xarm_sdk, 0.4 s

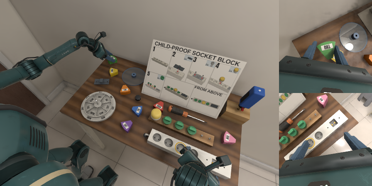R 402 -479 125, 54 -18 -82, -29 -96 1, 110. L 656 207 78, 53 -30 -79, -49 -87 0, 53. Base. Camera 202 -364 692, 45 35 -82, 60 -80 -1
right.set_servo_cartesian([402.3, -479.5, 124.7, 179.0, -34.6, -16.3])
right.set_gripper_position(850)
left.set_servo_cartesian([655.9, 206.8, 78.2, 179.8, -37.5, -29.5])
left.set_gripper_position(408)
base.move(0.0, 0.0, 0.0)

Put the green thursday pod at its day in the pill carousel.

right.set_servo_cartesian([402.2, -479.4, 124.9, 179.0, -34.6, -16.3])
left.set_servo_cartesian([565.7, 165.5, 84.7, 179.6, -36.9, -13.3])
left.set_gripper_position(391)
base.move(-0.1, -0.1, 0.0)
